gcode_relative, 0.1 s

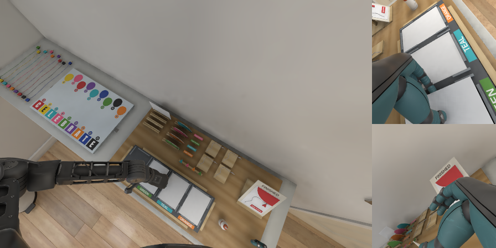R -28 -256 147, 65 75 -13, 76 -66 0, 58, tips 15 10 124, 24 83 126, 6 83 125, -10 40 66. L 216 143 44, 10 17 -98, 32 93 20, 19, tips 15 -23 124, 15 -71 125, 6 -43 73, -10 -40 65. Base. Head 3 69. Camera 216 3 873, 36 2 -93, 4 -100 0

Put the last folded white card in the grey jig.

T2 G91 G1 X-0.7 Y-1.3 Z1.7 A-0.4 B0.2 C0.0 S18.5
T2 M100 (middle) 0.3 0.2 0.9
